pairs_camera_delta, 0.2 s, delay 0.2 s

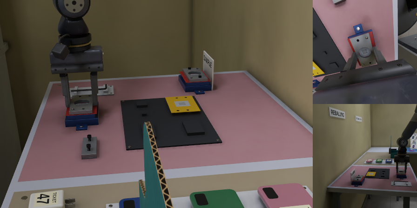R -171 -8 906, 3 93 37, -99 7 -10, 49. Camera 368, -2 -93 -37

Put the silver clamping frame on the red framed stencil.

position x=+0 y=+1 z=+0 rotation rx=-0.1 ry=-0.5 rz=-0.2 grip=+10
